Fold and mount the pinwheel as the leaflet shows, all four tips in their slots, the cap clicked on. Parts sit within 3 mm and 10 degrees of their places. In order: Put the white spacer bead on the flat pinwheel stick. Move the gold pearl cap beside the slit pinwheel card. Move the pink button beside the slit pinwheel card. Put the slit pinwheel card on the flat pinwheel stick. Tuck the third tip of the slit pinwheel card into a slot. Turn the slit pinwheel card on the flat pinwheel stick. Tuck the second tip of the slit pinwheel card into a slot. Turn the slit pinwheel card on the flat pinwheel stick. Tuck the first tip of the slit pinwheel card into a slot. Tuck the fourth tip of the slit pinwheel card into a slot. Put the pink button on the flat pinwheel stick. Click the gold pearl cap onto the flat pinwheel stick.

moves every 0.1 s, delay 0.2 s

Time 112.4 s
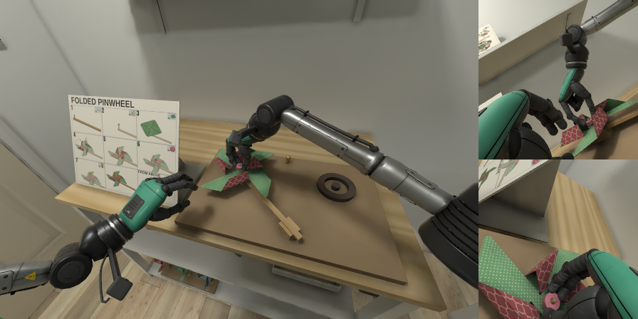C539 R494589352500600500429500571017t515529625i525562626m506561626r490542556l478542551e566552273 L462584319549561562462579452030t515476624i524431625m506431625r490460566l479461559e372528237 E517526

Rt500498500i500503500m500503500
R501493500t500495500i500505500m500506500r500500503l500499503
R501481500t500497500i500504500r500499503
R511475504500502500500r500499507l501498506e507486502
R528479510500504500500l500499504e514487499
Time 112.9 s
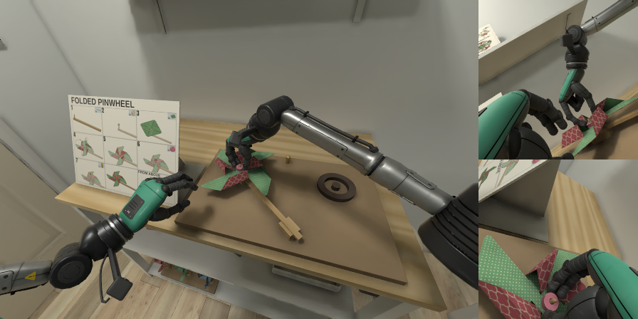C539 R494588352500600500429500571027t515525625i524567626m506567626r490541558l478541552e566551273 L462584319549561562462579452030t515476624i524431625m506431625r490460566l479461559e372528237 E517526

R546488516500507500500l500500503
R555494520500508500500i499500500r500500502l500500502
R557499521500509500500r500500502
R557500521500509500500
R553503519500509500500l500500501
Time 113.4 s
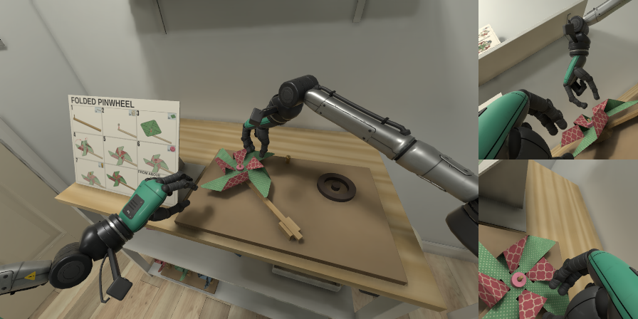C539 R509581358500600500435500576029t515525625i524569626m506569626r490540564l478540557e572548272 L462584319549561562462579452030t515476624i524431625m506431625r490460566l479461559e372528237 E517526

R547510517500508499500r500500501
R534516512500506499500
R518521506l501499501
R505517501
R499510500
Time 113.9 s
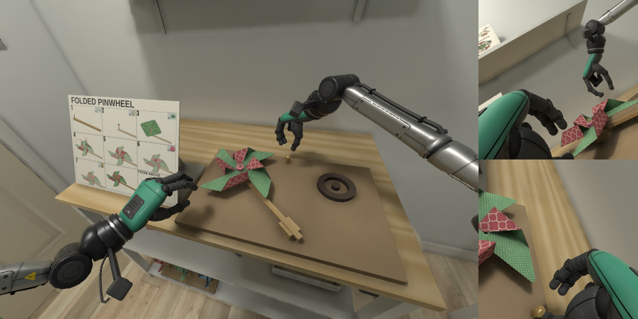C539 R533584367500600499446500584029t515525625i523569626m506569626r490540566l478540559e577548270 L462584319549561562462579452030t515476624i524431625m506431625r490460566l479461559e372528237 E517526

hold
hold
hold
R499506499
R499513499e502503498
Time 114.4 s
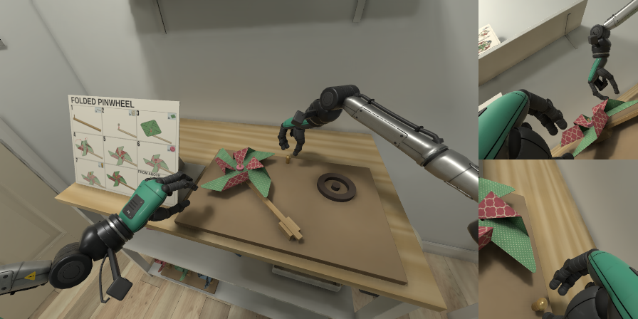C539 R535589367500600500447500585029t515525625i523569626m506569626r490540566l479539560e577550270 L462584319549561562462579452030t515476624i524431625m506431625r490460566l479461559e372528237 E517526

R499518499
R500517500
R499516499
R500514499
R500509499
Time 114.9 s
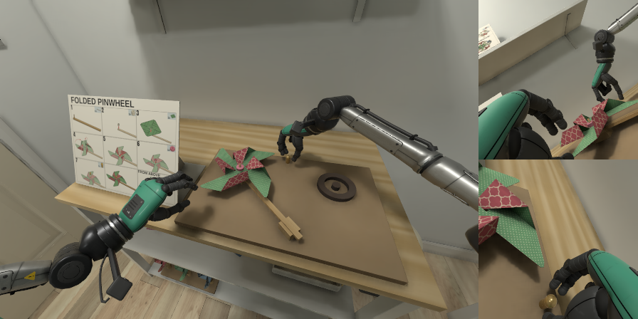C539 R534596367500600500447500585029t515525625i523569626m506569626r490540566l479539560e577552269 L462584319549561562462579452030t515476624i524431625m506431625r490460566l479461559e372528236 E517526

hold
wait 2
R500500500t500507500i500494500m500494500
hold
Rt500507499i500493499m500494499
Rt500506499i500493499m500494499
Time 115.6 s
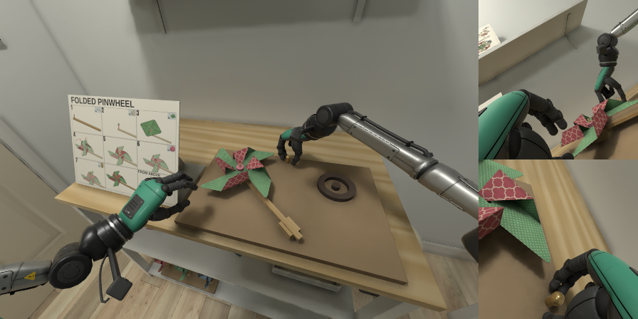C539 R534599367500600500447500585023t515528625i523566626m506566626r490540566l479539560e577554269 L462584319549561562462579452030t515476624i524431625m506431625r490460566l479461559e372528237 E517526

Rt500505500i500494500m500494500
Rm500495500
R500500500t500499500i500501500m500495500
Rt500502499i500498499m500499499
Rt501507498i500496499m500498499r500500499l500500499
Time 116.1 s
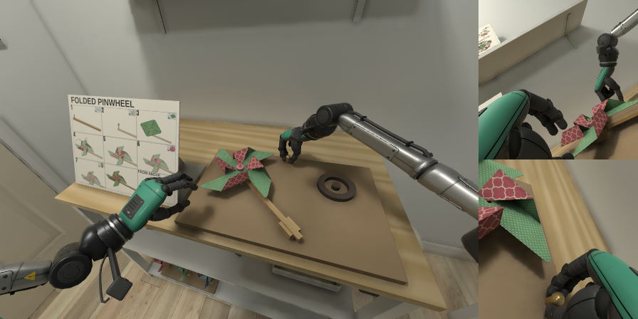C539 R534599367500600500447500585009t515534625i524558626m506558626r490540566l479539560e577554269 L462584319549561562462579452030t515476624i524431625m506431625r490460566l479461559e372528237 E517526

R500498500t501510498i499495499r500500497l500500497
R500489500i499496499m500497499
R500477500t501507498r500500497l501500497
R500462500i499495498r500500497l501501497
R497454499m499496498
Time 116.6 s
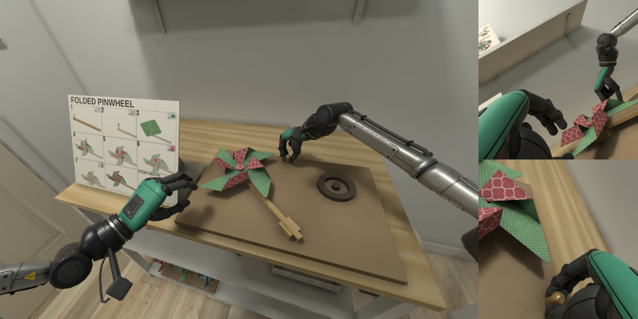C539 R534598367500600499447500585007t515536625i524558626m507557626r491540564l479539557e577553269 L462584319549561562462579452030t515476624i524431625m506431625r490460566l479461559e372528237 E517526

R487454495500498500500r499500497l500500498
R474461491500495500500t501508498r499500497l500500498
R460475486500493500500m500497499e492489505
R451489483500492500500r500501498l500501498e489495505
R446499481500491500500e485500505
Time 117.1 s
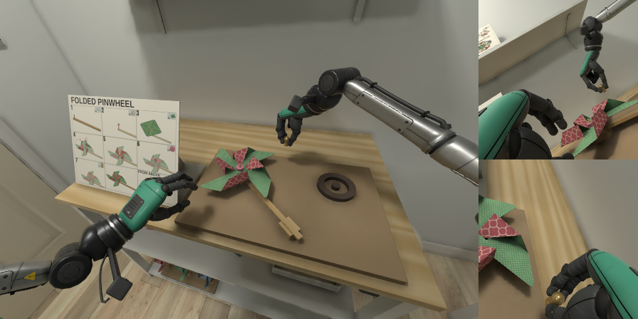C539 R529578365500600500445500583006t515536624i524557625m506556625r490540559l479539554e577546271 L462584319549561562462579452030t515476624i524431625m506431625r490460566l479461559e372528237 E517526

R445500481500490500500t501509497i499495498l500501499e482502506
R448500482500491500500r500501499l500501499e480501506
R453501483499492501500i499494498e481501505
R469506489500495501500
R485512494m500496498r500501499
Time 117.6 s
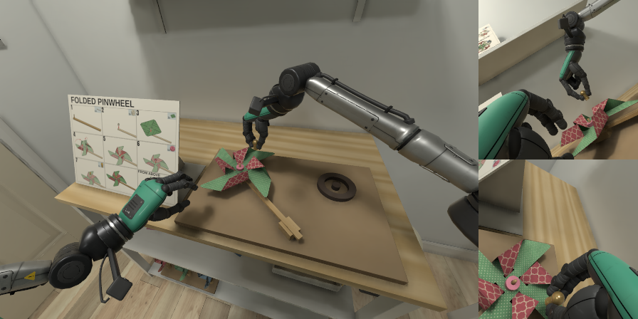C539 R502576356500600500432500573006t515536624i524558625m506556625r490541557l478541551e568545274 L462584319549561562462579452030t515476624i524431625m506431625r490460566l479461559e372528236 E517526

R496511498500499500500t501509497
Rr499501499
hold
hold
hold
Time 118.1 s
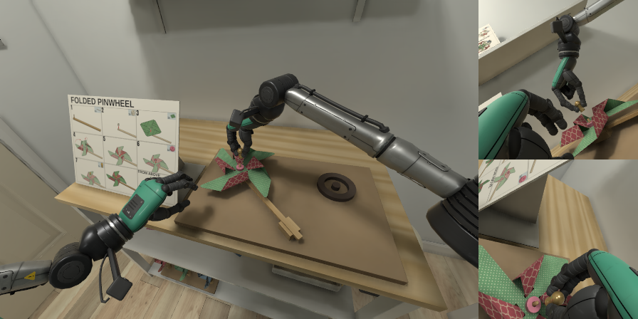C539 R495579353500600500429500570006t515536624i524557625m506556625r490542556l478541551e566547274 L462584319549561562462579452030t515476624i524431625m506431625r490460566l479461559e372528236 E517526

hold
R501499500
R501499500
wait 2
R498507497
R495514494
R496518494
R498515496
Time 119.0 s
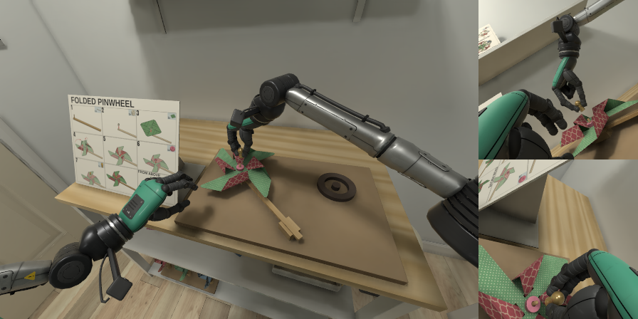C539 R495580353500600500429500570006t515536624i524557625m506556625r489543556l478541551e566547274 L462584319549561562462579452030t515476624i524431625m506431625r490460566l479461559e372528237 E517526

R500512499
R499509499
R499507500
R500506499
R500506500
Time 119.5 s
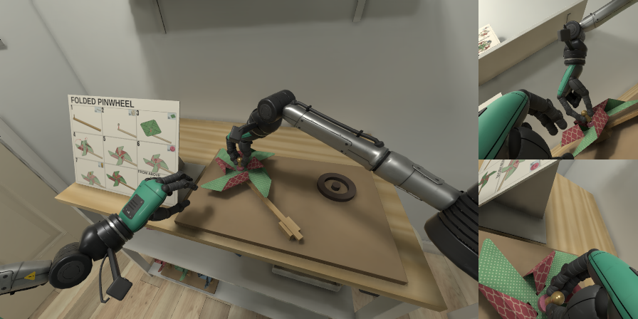C539 R494587352500600500429500570006t515536624i524557625m506556625r489543556l478541551e567551273 L462584319549561562462579452030t515476624i524431625m506431625r490460566l479461559e372528237 E517526

hold
hold
hold
R501500499
R501496498i499494498m500498499
